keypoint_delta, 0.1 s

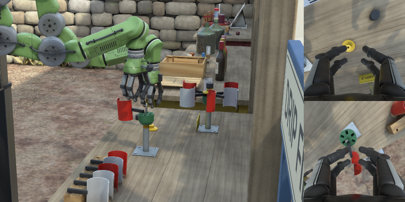R -54 498 1825, 1 100 2, -74 2 -67, 21, tips 18 -18 146, 18 19 147, -18 19 147, -18 -18 146. L 5 608 2116, 0 100 0, 49 0 87, 37, tips 19 27 147, 18 -26 147, -18 -26 147, -18 26 146. Base. Camera 718, 0 27 96, 100 -1 0

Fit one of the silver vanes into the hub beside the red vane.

R483491457508500490487499505t500499501i500500500m500500500r500500500 L500500499502499505498500497t500500500i500500500m500499500r500500500 B500500500
